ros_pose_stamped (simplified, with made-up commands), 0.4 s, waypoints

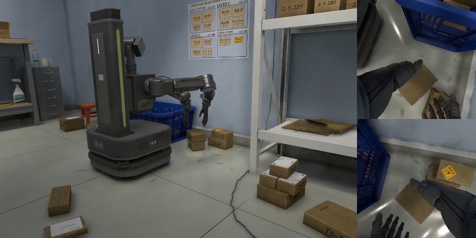R 530 -133 233, -61 52 -59, 60 -18 -78, 31, tips 58 74 73, 28 113 88, 5 121 93, -18 114 90, -39 96 77. L 505 -116 233, 75 -30 -59, 43 -46 78, 31, tips 57 -74 72, 27 -113 88, 5 -122 93, -18 -114 89, -40 -97 78. Base. Camera -991 -1331 673, 72 66 -22, 67 -74 -3
right_pose: {position: {x: 0.5302, y: -0.1328, z: 0.2332}, orientation: {x: -0.755, y: -0.476, z: 0.135, w: 0.431}}
right_gripper: {position: 0.0307}
right_thumb: {thumb_x: 0.0577, thumb_y: 0.0738, thumb_z: 0.0727}
right_index: {index_x: 0.0278, index_y: 0.1130, index_z: 0.0883}
right_middle: {middle_x: 0.0047, middle_y: 0.1213, middle_z: 0.0935}
right_ring: {ring_x: -0.0184, ring_y: 0.1142, ring_z: 0.0895}
right_little: {little_x: -0.0391, little_y: 0.0964, little_z: 0.0772}
left_pose: {position: {x: 0.5054, y: -0.1161, z: 0.2334}, orientation: {x: 0.799, y: 0.397, z: 0.300, w: 0.338}}
left_gripper: {position: 0.0310}
left_thumb: {thumb_x: 0.0573, thumb_y: -0.0738, thumb_z: 0.0724}
left_index: {index_x: 0.0272, index_y: -0.1133, index_z: 0.0882}
left_middle: {middle_x: 0.0046, middle_y: -0.1216, middle_z: 0.0928}
left_ring: {ring_x: -0.0183, ring_y: -0.1142, ring_z: 0.0889}
left_little: {little_x: -0.0396, little_y: -0.0965, little_z: 0.0777}
base: {forward: 0.0000, left: 0.0000, turn_left: 0.000}

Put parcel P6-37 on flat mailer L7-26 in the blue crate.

right_pose: {position: {x: 0.5301, y: -0.1317, z: 0.1622}, orientation: {x: -0.758, y: -0.475, z: 0.131, w: 0.429}}
right_gripper: {position: 0.0306}
right_thumb: {thumb_x: 0.0571, thumb_y: 0.0742, thumb_z: 0.0724}
right_index: {index_x: 0.0279, index_y: 0.1130, index_z: 0.0883}
right_middle: {middle_x: 0.0048, middle_y: 0.1205, middle_z: 0.0941}
right_ring: {ring_x: -0.0178, ring_y: 0.1136, ring_z: 0.0899}
right_little: {little_x: -0.0393, little_y: 0.0961, little_z: 0.0775}
left_pose: {position: {x: 0.5059, y: -0.1155, z: 0.1629}, orientation: {x: 0.799, y: 0.399, z: 0.296, w: 0.338}}
left_gripper: {position: 0.0313}
left_thumb: {thumb_x: 0.0575, thumb_y: -0.0737, thumb_z: 0.0724}
left_index: {index_x: 0.0271, index_y: -0.1134, index_z: 0.0882}
left_middle: {middle_x: 0.0045, middle_y: -0.1221, middle_z: 0.0925}
left_ring: {ring_x: -0.0183, ring_y: -0.1143, ring_z: 0.0889}
left_little: {little_x: -0.0402, little_y: -0.0986, little_z: 0.0755}
base: {forward: 0.0000, left: 0.0001, turn_left: 0.000}
